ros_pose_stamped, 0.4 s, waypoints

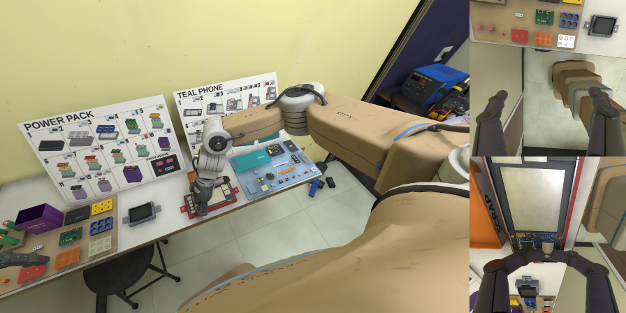R 390 -70 22, 5 30 -95, -99 14 0, 8, tips 0 -13 130, 0 12 131. L 329 309 235, 0 0 -100, 0 -100 0, 126, tips 0 75 146, 0 -74 147. Base. Head -30 50. Camera 85 -38 618, 55 -33 -77, -51 -86 0
right_pose: {position: {x: 0.3899, y: -0.0696, z: 0.0222}, orientation: {x: -0.647, y: 0.747, z: 0.100, w: 0.117}}
right_gripper: {position: 0.0080}
right_thumb: {thumb_x: 0.0000, thumb_y: -0.0128, thumb_z: 0.1298}
right_index: {index_x: 0.0000, index_y: 0.0118, index_z: 0.1306}
left_pose: {position: {x: 0.3287, y: 0.3088, z: 0.2351}, orientation: {x: 1.000, y: 0.000, z: -0.001, w: 0.001}}
left_gripper: {position: 0.1261}
left_thumb: {thumb_x: 0.0000, thumb_y: 0.0746, thumb_z: 0.1460}
left_index: {index_x: 0.0000, index_y: -0.0740, index_z: 0.1466}
base: {forward: 0.0000, left: 0.0000, turn_left: 0.000}
head: {pan: -0.531, tilt: 0.868}

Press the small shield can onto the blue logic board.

right_pose: {position: {x: 0.3899, y: -0.0696, z: 0.0142}, orientation: {x: -0.646, y: 0.747, z: 0.102, w: 0.118}}
right_gripper: {position: 0.0023}
right_thumb: {thumb_x: 0.0000, thumb_y: -0.0099, thumb_z: 0.1289}
right_index: {index_x: 0.0000, index_y: 0.0089, index_z: 0.1302}
left_pose: {position: {x: 0.3289, y: 0.3082, z: 0.2354}, orientation: {x: 1.000, y: 0.000, z: -0.001, w: 0.000}}
base: {forward: 0.0004, left: 0.0005, turn_left: 0.000}
